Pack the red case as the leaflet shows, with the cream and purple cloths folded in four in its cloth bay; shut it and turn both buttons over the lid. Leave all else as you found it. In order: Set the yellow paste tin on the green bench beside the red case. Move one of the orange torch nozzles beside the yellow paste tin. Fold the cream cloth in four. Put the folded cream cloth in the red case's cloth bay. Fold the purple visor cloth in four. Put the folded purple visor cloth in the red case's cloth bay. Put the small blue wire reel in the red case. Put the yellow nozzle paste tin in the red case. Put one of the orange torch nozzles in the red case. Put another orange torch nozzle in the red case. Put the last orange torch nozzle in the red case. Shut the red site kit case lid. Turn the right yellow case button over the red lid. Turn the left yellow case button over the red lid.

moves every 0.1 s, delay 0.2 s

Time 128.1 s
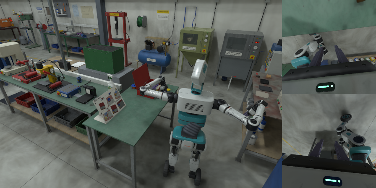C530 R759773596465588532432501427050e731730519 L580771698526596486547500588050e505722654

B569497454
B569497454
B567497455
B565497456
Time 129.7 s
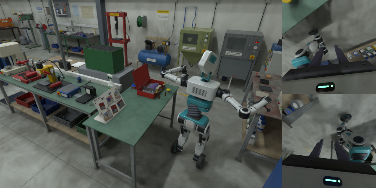C530 R789773619479588543410500456050e736730559 L659771778519596478576500565050e577722769

B517500509
B521500511
B526500513
B530501515
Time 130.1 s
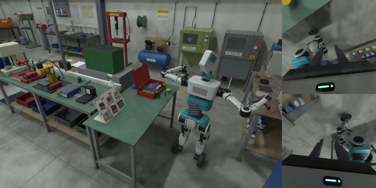C530 R794773626479588542411500454050e741730564 L660771782520596478574500567050e578722771

B533501518
B537501520
R500500501 B541501522
L500501501 B544501523
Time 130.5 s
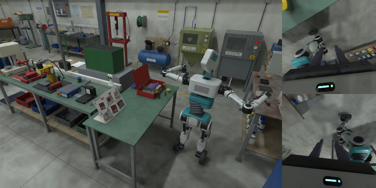C530 R804773643476588541414500450050e753730578 L663771793521596479571500571050e581722776

B547501525
B551501527
L500500500 B554501529
B557501531
